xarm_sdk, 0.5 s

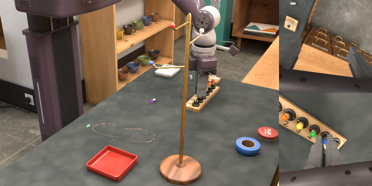R 611 -162 47, 0 0 -100, 70 -71 0, 10. L 528 150 202, 0 -1 -100, -28 96 -1, 94. Camera 945 -1073 526, -46 76 -45, 86 51 -1
right.set_servo_cartesian([611.1, -161.8, 46.7, -179.9, 0.1, 44.6])
right.set_gripper_position(87)
left.set_servo_cartesian([528.1, 150.0, 202.0, -179.4, -0.1, -163.9])
left.set_gripper_position(850)

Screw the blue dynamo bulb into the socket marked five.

right.set_servo_cartesian([611.0, -161.7, 50.3, -180.1, -0.1, 31.0])
right.set_gripper_position(132)
left.set_servo_cartesian([528.2, 149.9, 202.0, -179.5, -0.1, -163.9])
